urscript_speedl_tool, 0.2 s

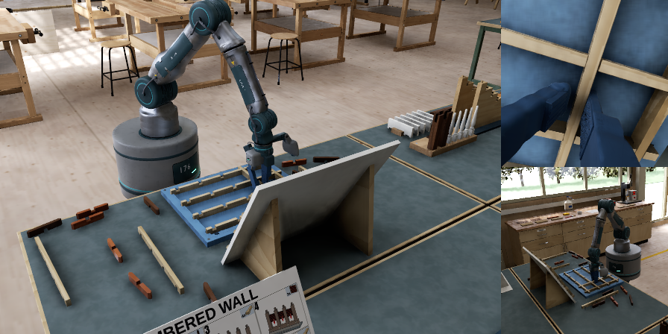R 47 811 1373, 3 100 1, 84 -3 54, 18. Base. Camera 825, 0 47 88, 100 0 0

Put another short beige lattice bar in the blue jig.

speedl(in_tool([-0.002, 0.007, -0.054, 0.00, 0.00, 0.00]), a=5)
rq_move(204)
set_base([0.000, 0.000, 0.00])
